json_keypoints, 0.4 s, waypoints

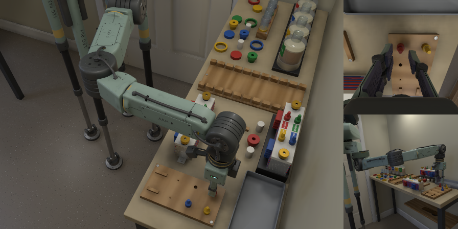R 822 -165 72, 0 0 -100, 44 -90 -1, 30. Base. Camera 1058 -512 889, -48 40 -78, 65 76 -1
{"arm": {"points": [822.5, -165.9, 192.3, 810.9, -143.1, 72.5, 832.9, -187.8, 72.2]}, "base": [0.0, 0.0, 0.000]}

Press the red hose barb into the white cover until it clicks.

{"arm": {"points": [822.1, -165.2, 184.1, 811.2, -142.8, 64.1, 833.2, -187.5, 64.1]}}
